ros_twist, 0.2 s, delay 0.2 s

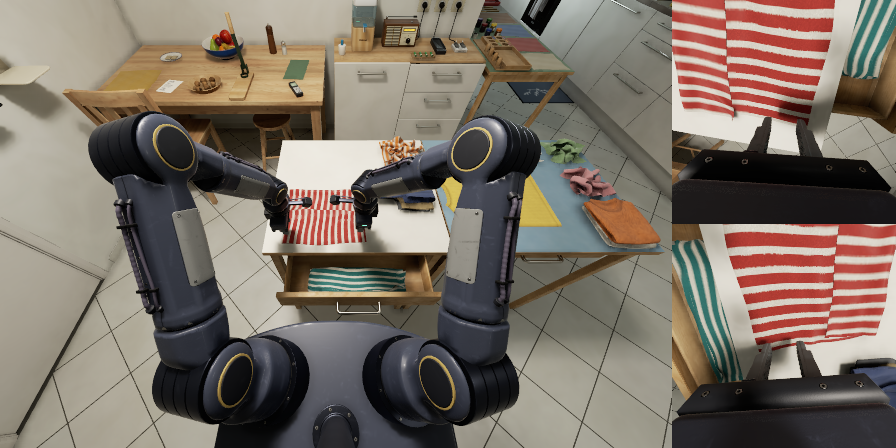R 511 -83 878, 15 0 -99, 99 0 15, 35. L 503 168 877, 15 0 -99, -99 0 -15, 35. Base. Head 0 56. Camera 45 0 1572, 56 0 -83, 0 -100 0

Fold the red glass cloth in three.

right_twist: {linear: {x: -0.056, y: -0.004, z: -0.040}, angular: {x: 0.00, y: 0.23, z: 0.00}}
right_gripper: {position: 0.035}
left_twist: {linear: {x: -0.055, y: 0.001, z: -0.043}, angular: {x: 0.00, y: 0.23, z: 0.00}}
left_gripper: {position: 0.035}
cmd_vel: {linear: {x: 0.000, y: 0.000}, angular: {z: 0.00}}
head: {pan: 0.00, tilt: 0.00}
